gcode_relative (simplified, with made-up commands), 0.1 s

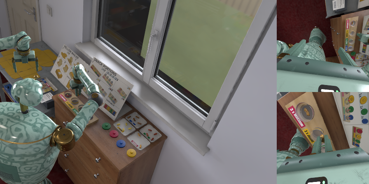R 565 -53 1051, -2 0 -100, 78 -62 -1, 12. L 339 175 1331, 0 0 -100, 61 -79 0, 110. Base. Camera -742 -743 2404, 74 15 -65, 32 -93 16

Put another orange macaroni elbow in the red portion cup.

T1 G91 G1 X5.1 Y24.1 Z-1.4 A0.0 B-0.2 C2.7 S9.1
